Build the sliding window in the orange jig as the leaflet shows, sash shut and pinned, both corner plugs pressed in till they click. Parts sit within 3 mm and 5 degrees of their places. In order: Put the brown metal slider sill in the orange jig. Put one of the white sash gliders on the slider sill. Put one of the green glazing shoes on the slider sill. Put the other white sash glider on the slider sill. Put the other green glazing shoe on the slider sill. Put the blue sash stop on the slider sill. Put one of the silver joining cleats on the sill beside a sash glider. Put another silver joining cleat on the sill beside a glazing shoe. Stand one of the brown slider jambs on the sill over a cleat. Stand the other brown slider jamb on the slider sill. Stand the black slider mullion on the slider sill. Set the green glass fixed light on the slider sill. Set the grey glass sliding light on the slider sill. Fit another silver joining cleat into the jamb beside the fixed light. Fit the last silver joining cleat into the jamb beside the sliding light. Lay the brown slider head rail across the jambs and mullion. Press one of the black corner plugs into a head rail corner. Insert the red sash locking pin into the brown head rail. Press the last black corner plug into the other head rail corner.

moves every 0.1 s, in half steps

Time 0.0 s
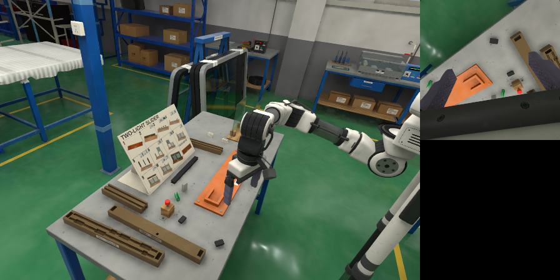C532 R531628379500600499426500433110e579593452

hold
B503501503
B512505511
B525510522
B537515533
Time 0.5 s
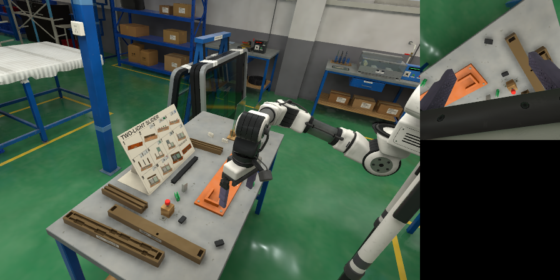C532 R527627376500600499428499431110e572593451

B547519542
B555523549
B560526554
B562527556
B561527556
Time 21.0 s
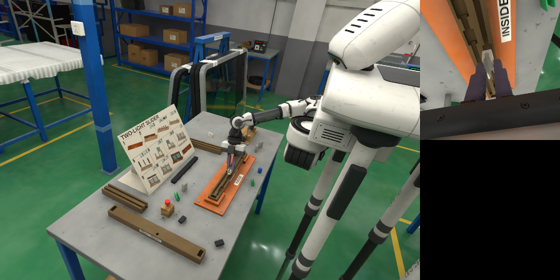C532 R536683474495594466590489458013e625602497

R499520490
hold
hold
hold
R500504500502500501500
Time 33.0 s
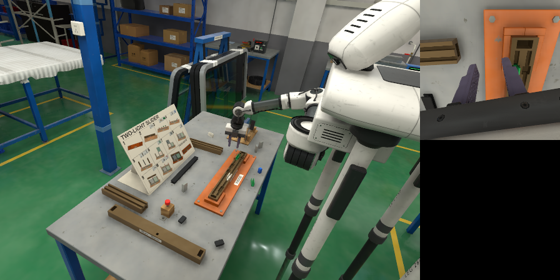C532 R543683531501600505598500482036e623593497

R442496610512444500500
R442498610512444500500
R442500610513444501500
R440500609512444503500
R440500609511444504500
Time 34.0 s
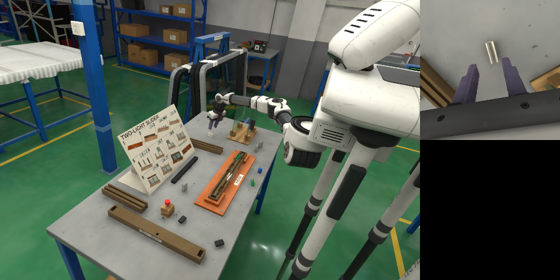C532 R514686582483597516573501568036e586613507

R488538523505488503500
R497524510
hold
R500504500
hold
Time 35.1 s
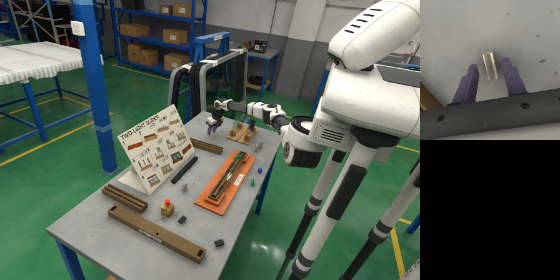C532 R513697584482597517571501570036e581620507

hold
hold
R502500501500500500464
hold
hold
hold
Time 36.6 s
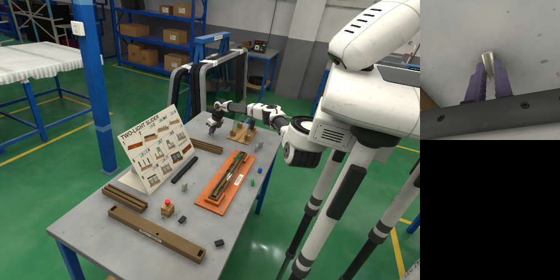C532 R513698584482597517571501570013e581621507

R500464493500496500500
R502454462500484500500
R504458426499470502500
R507466402498460503500
R507476390496454502500
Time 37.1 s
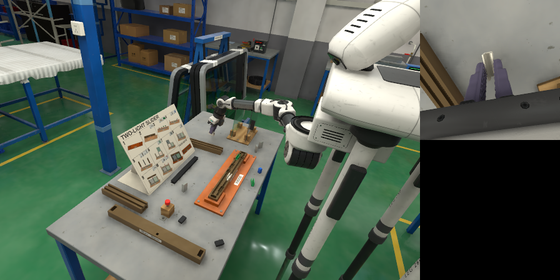C532 R514688572478596514558501582013e595613507

R507484383496452502500
R506488380496452502500
R508488381495452504500
R508490381495450504500
R508490381496450502500e549504485
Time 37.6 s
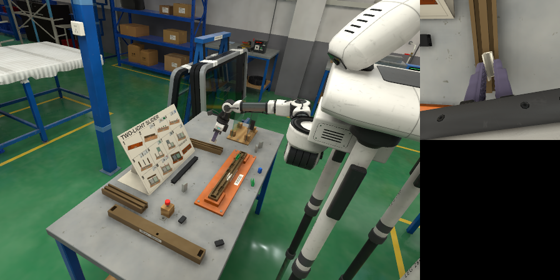C532 R516685542472596502519503598013e613610503

R509490380496452502500
R509492380495452501500
R509492380495450501500
R509492380495450501500
R510492381496450502500
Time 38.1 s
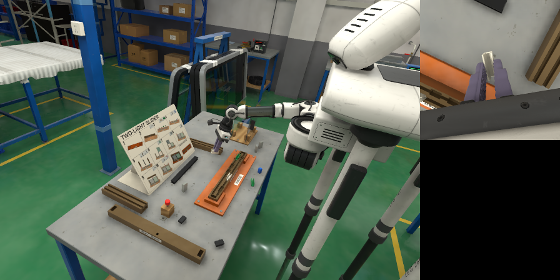C532 R518682511473595488477506597013e621610500

R510492381495452501500
R510492381495452501500
R510492381496452500500
R512492382496450500500
R512492382496450500500
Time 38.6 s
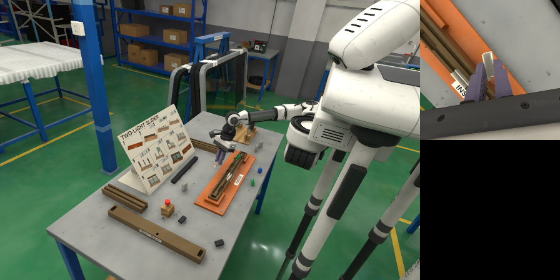C532 R521681484479595476442508581013e622609500

R511494383496452500500
R513498384496454500500
R513506392496456500500e459516515
R511520416496464500500
R507530446498476499500
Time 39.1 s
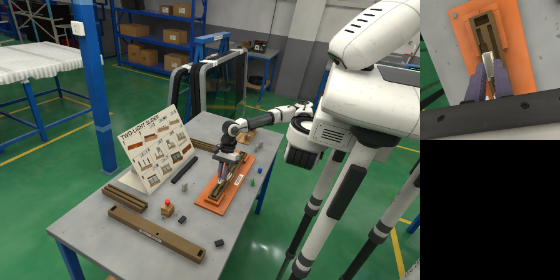C532 R525681455491594467414510551013e614612503

R503528476
R501518491
R500508500
R500504500
hold
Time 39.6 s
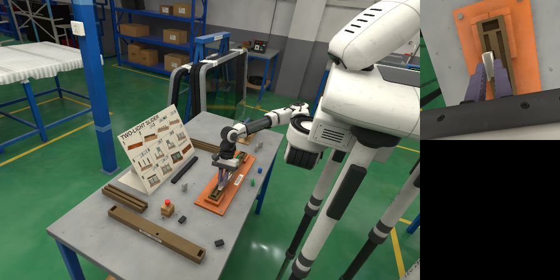C532 R525686450494594466411510544013e611614504

hold
R500504500498498499500
R500508500498498496500
R500510500
R499508502
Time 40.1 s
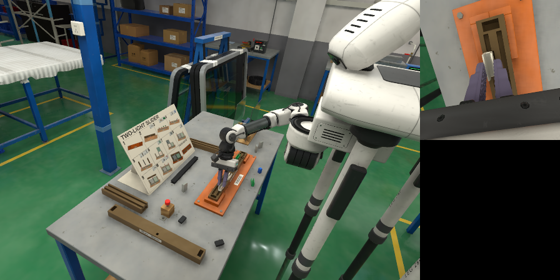C532 R525687450496594465411513544013e610615504

R498504503
R499504506
hold
R499504502502500501500
R500508500508500502500
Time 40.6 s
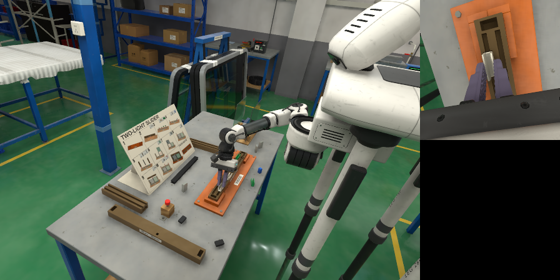C532 R525688451496594465411512544013e610615504

R501512498515500506500
R501514498518500508500
R499512497517500507500
R499508497
R499504497503500502500
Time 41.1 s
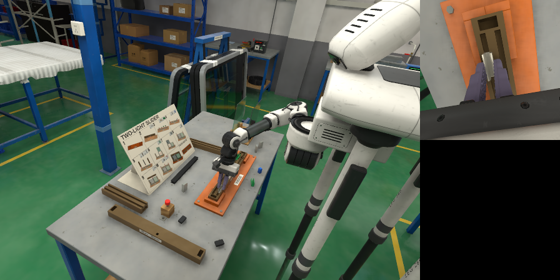C532 R525691450491597477410502544013e609613504

R500502500
hold
R500502500500500500512
hold
hold
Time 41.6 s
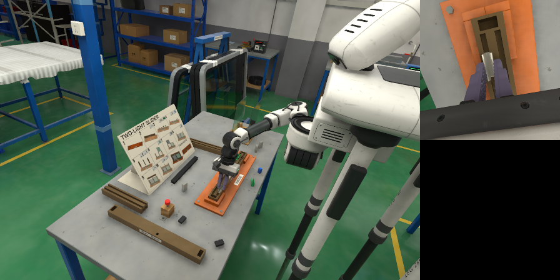C532 R525691450490597477410501544020e609613504

hold
R500498500
R502482501
R502466508501498498511
R513460538507488497500
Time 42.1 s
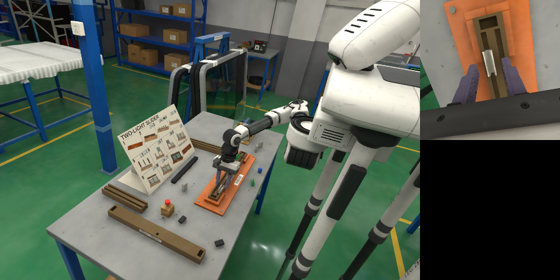C532 R526688451491597477410502544036e610611504

R523464567512480495500
R527474579514478497500
R526486574514478497500
R519496553509484496500
R511500532507490497500e514496497
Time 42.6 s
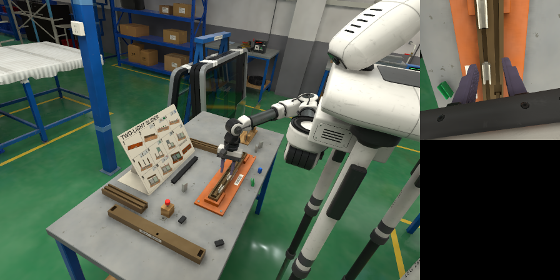C532 R531682468497599486404501528036e617601501

R505500515e505502499
hold
hold
hold
B499500500
B491500500
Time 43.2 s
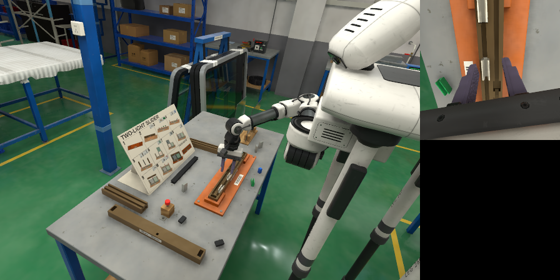C532 R532682469497599487404501526036e618602501

R500500500 B476500500
B460500500
B448500500
B444500500
B447500500
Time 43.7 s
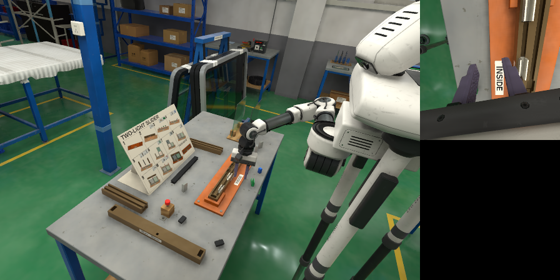C532 R550682460497599487404501526036e635602492

B457500500
B471500500
hold
hold
hold
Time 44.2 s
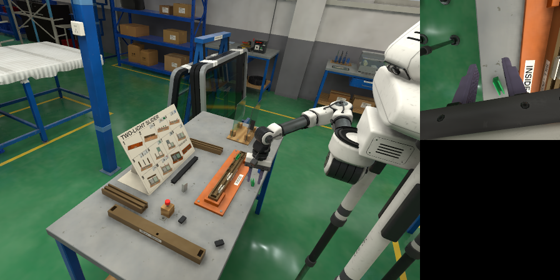C532 R561682454497599488404501527036e647602486

hold
hold
hold
hold
R507500520503494499500
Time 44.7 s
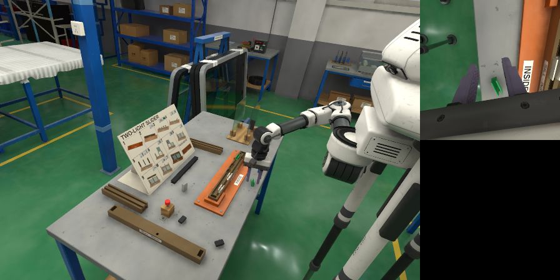C532 R561682455497599487404501526036e646602486

R516502544508488498500
R523510574513480498500
R527520588517474499500
R523534574514478499500
R516542547510486499500
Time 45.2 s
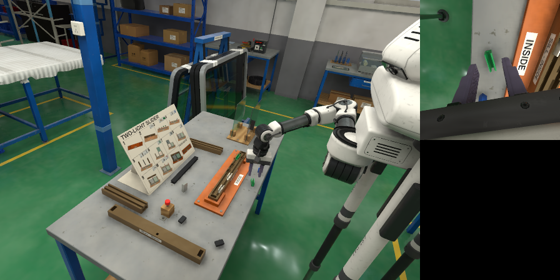C532 R566686471500600498401500510036e651599484

R506536522
R500522507
R499510502
hold
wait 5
R500502500
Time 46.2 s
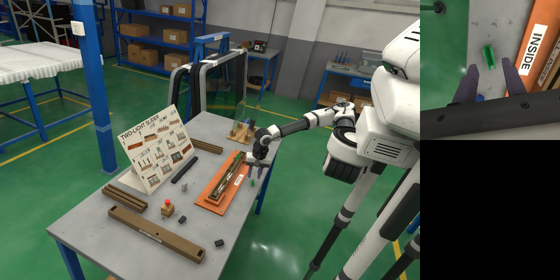C532 R567691474500600499400500508036e651602484

hold
hold
hold
R500514500500498500500
R500528500
R500536500
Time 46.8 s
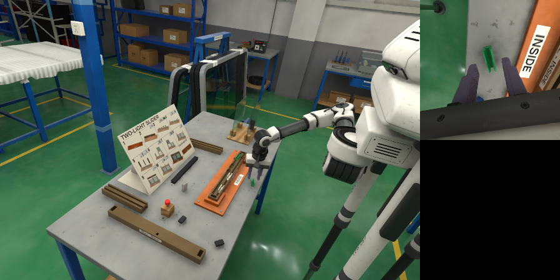C532 R567693474500600499400500507036e650603485

R498534499
R500522500
hold
hold
R500500500499500502464
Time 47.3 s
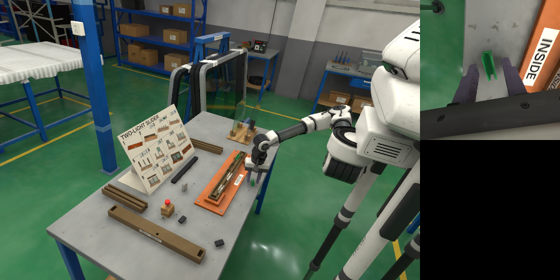C532 R567699474500600499400500507036e650606485

hold
R500500500500500500500
hold
hold
hold
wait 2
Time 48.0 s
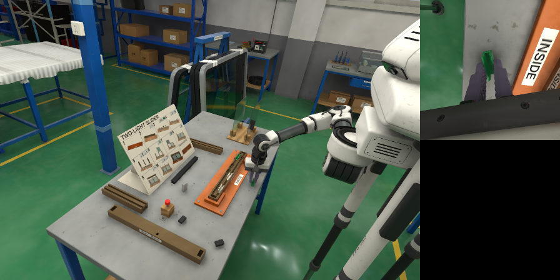C532 R567699474500600499400500507013e650606485

R500482500e507498497
R495464504500502500500e507486497
R474450520502510497500
R453444540504520493500
R432448555505528491500
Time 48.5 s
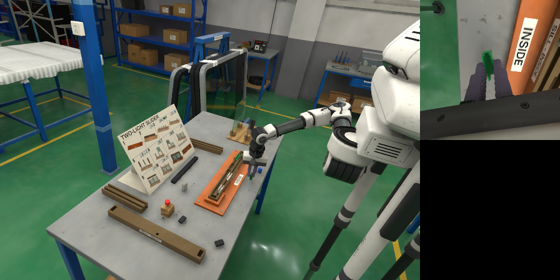C532 R562690478502600501401502514013e646602487

R426456563506532490500
R422466565504534489500
R423476563504534489500
R440500550504526493500
R460518532503516495500
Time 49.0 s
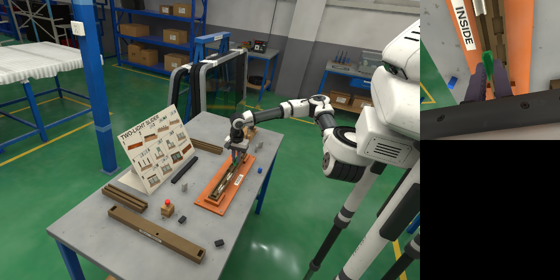C532 R543682493511599502409510541013e624599492

R482524515502508497500
R494518506
R501510503502500501500
hold
hold
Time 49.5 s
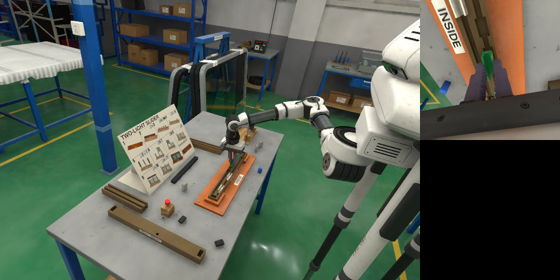C532 R541686495513599503411510544013e620602492

hold
R501504498498500499500
R501508498498502499500
R500510500
R498508499
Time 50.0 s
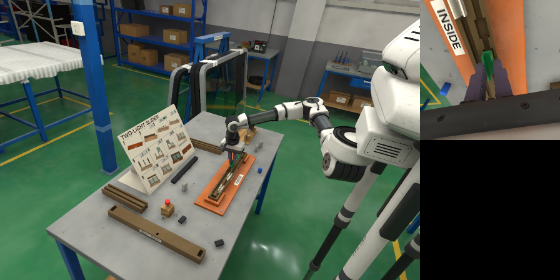C532 R541688495513599502411511545013e620602492

R497506498
R494504499
R494504499
R498504499499500502500
R500508500497500510500
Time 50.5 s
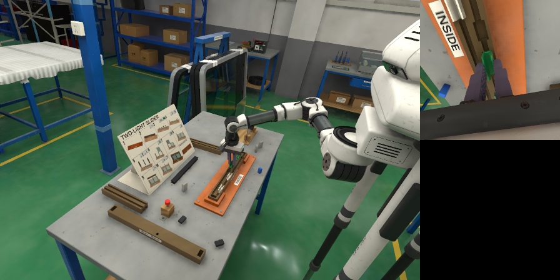C532 R541689495513599502411511544013e619603492

R502512501495500516500
R502514501496500519500
R502514501496500519500
R502510501
hold
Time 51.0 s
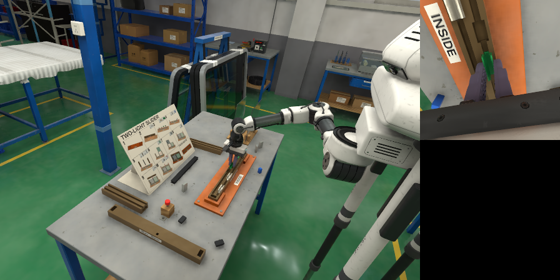C532 R541691495500600498410500544013e628607492

hold
R502502501500502500512
hold
hold
hold
R500490500
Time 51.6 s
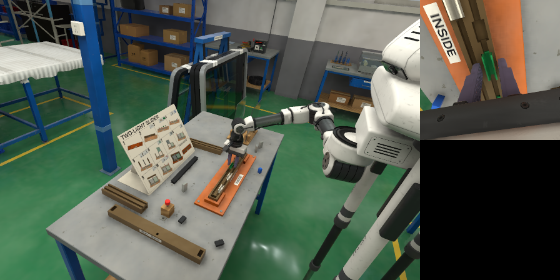C532 R541691495500600498411500545025e628607492

R503472499
R525458501500510500513
R561456503500528500500
R595464505500544500500
R613476506500552500500e608478464
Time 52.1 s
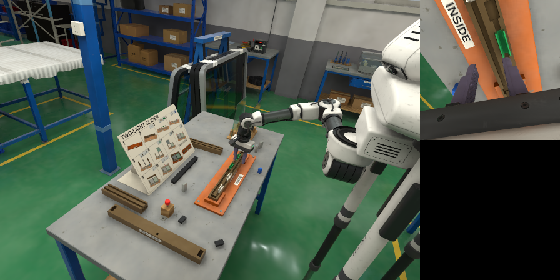C532 R552683496499600499420500559038e639601489

R617490507500554500500e610484456
R617502507500552500500e604490450
R600516504501544498500e585496455
R571532502501532498500
R537536501500518500500
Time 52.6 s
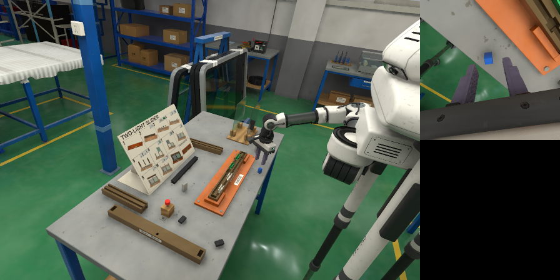C532 R577683497499600500448500585038e663599478

R515530502
R503516502
R500508500
hold
R500500500
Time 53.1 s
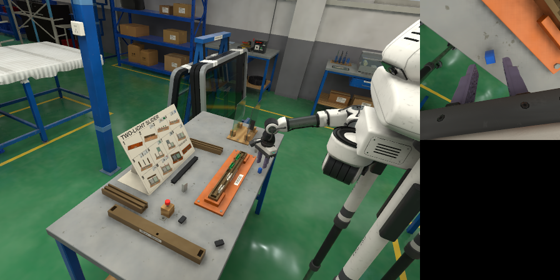C532 R580689497499600500453500588038e664601477

hold
R500504500
R500516500500502500500
R500528500
R500534500
R500536500
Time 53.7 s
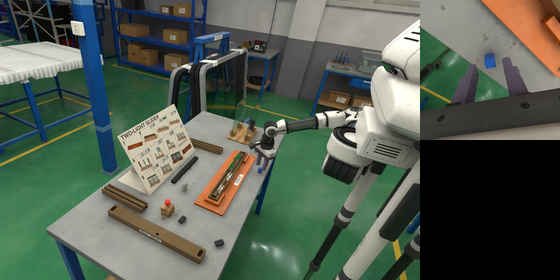C532 R580694497499600499454500589038e663604478

R500530500
R498522499
R498510499
hold
hold
R502500501500500500462
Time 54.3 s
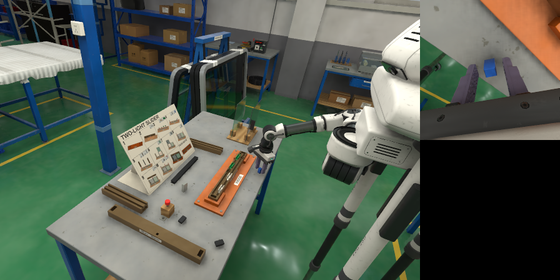C532 R580698497499600500453500588038e662607479

hold
R500500500
hold
hold
hold
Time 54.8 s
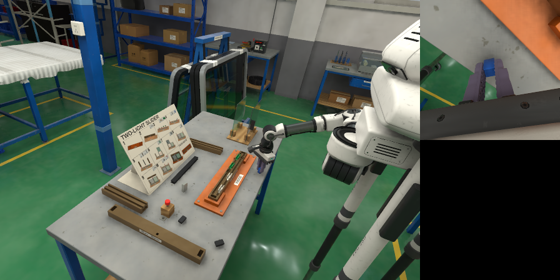C532 R580698497499600500453500588015e662607479

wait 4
R499484502500502500500
R495466504500506500500
R482452515500522500500
R466448526498540499500
R453452537498554499500
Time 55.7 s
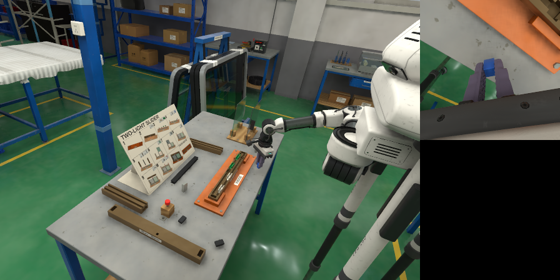C532 R576690500499600499467500594015e660602480

R445462542500562500500
R445470542500564500500
R444474543502564501500
R447482543503562499500
R450490540501558498500
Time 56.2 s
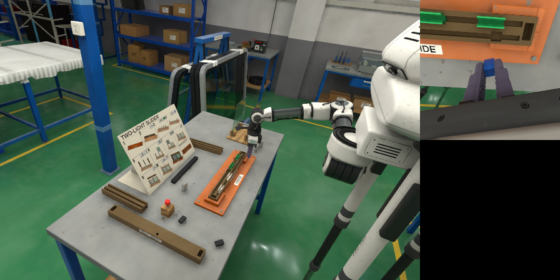C532 R562682511499600500522501598015e647600486

R462508529500544500500
R474522520502530501500
R488524509502514501500
R495516504
R500510500
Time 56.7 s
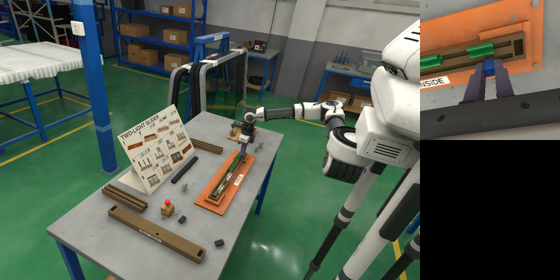C532 R556685515499600500544500590015e640603489

R501504498500500500500
hold
hold
R502504501
R502510501
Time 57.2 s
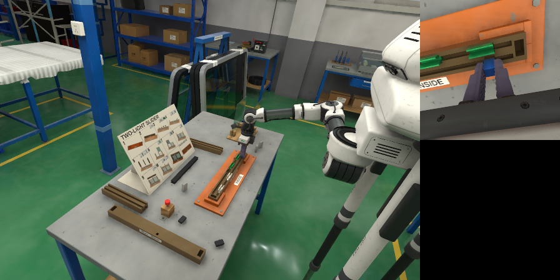C532 R557686515499600500544500590015e640603489

R500514500
R500516500
R500518500
R500518500
hold
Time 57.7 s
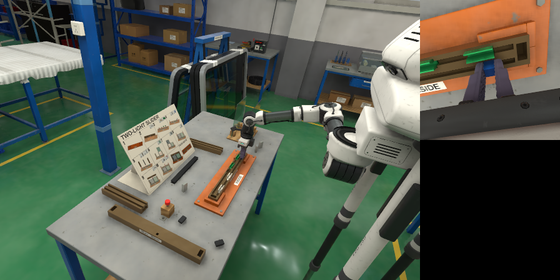C532 R557691515499600500544500590015e639605489

hold
hold
R500502500500500500512
hold
hold
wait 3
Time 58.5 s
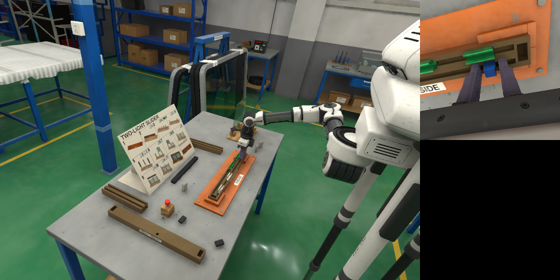C532 R557691515499600500544500590027e639606489

R500490500
R500472500
R509456512500492500508
R526448534500476500500
R545454557500460500500
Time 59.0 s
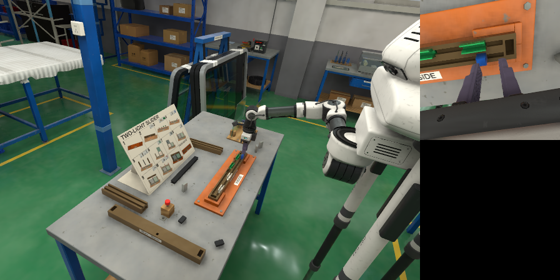C532 R560682520499600500534500594027e641602488

R560468575500448500500e532500489
R568482585500440500500e528512491
R571490588500436500500
R571494588501436498500
R571494588501436498500
